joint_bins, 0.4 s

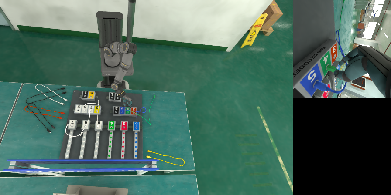R joints -45 44 -43 127 -44 -60 -22, 511 104 77, 73 -9 -68, 13 99 1, 9, tips 12 26 103, 13 56 106, 6 38 55. Torso joints 584. Base. Camera 1074 -12 1366, -44 20 -88, 14 98 15

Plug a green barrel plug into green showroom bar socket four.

107 67 113 131 38 179 224 38 128 127 128 128 126 128 127 128 130 128 128 128 128
